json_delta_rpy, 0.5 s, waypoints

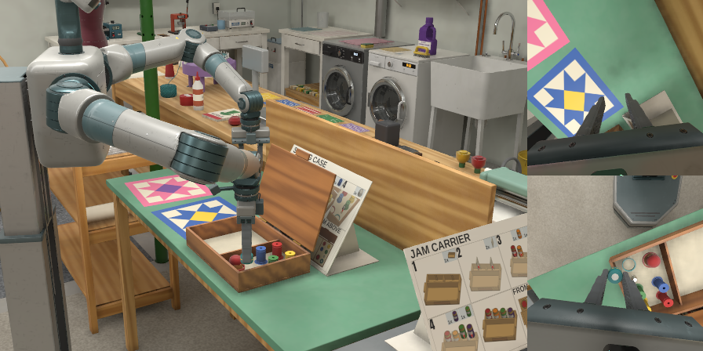R 503 -250 109, 0 0 -100, 13 99 0, 34. L 575 306 142, 0 0 -100, 100 -6 0, 48. Base. Camera 346 -1850 913, 12 93 -34, 99 -13 0

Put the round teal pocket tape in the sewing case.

{"right": {"position": {"x": -4.7, "y": 43.1, "z": -30.0}, "rotation": {"roll": 0.4, "pitch": -0.5, "yaw": 0.5}, "grip": 0.22}, "left": {"position": {"x": 0.0, "y": 0.2, "z": -0.1}, "rotation": {"roll": 0.0, "pitch": 0.1, "yaw": 0.0}}}
